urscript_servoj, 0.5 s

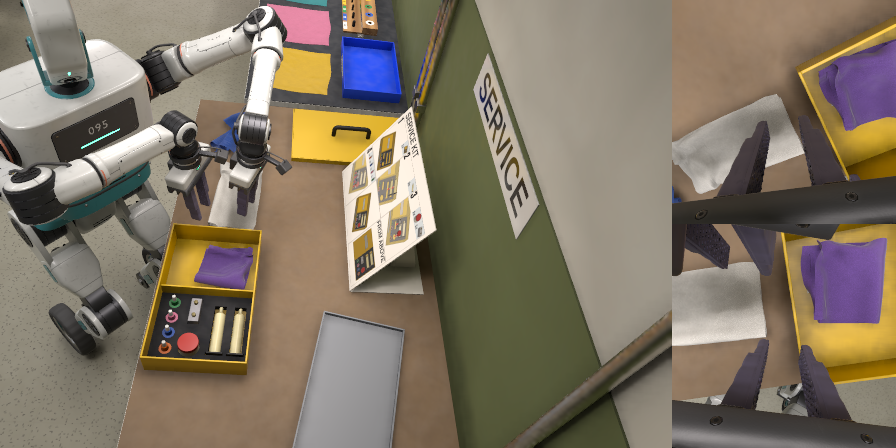R joints 111 1 -92 94 -73 82 -111, 363 98 108, 6 9 -99, 40 -92 -5, 37. L joints 131 37 -125 102 -56 79 74, 430 188 109, -8 -2 -100, 39 -92 -1, 36. Torso joints 240. Base. Camera 1080 -416 1131, -34 54 -77, 75 65 13
servoj([1.9397, 0.0101, -1.6113, 1.6384, -1.2735, 1.4287, -1.9313]) # right
rq_move(182) # right
servoj([2.2777, 0.6433, -2.1802, 1.7803, -0.9775, 1.3810, 1.2851]) # left
rq_move(184) # left
set_torso([0.240])
set_base([0.000, 0.000, 0.0000])

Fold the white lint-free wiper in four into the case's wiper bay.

servoj([1.8845, -0.0622, -1.6003, 1.6215, -1.3477, 1.3667, -2.1855]) # right
servoj([2.2417, 0.6809, -2.1793, 1.8101, -1.0070, 1.3968, 1.6098]) # left
set_torso([0.239])
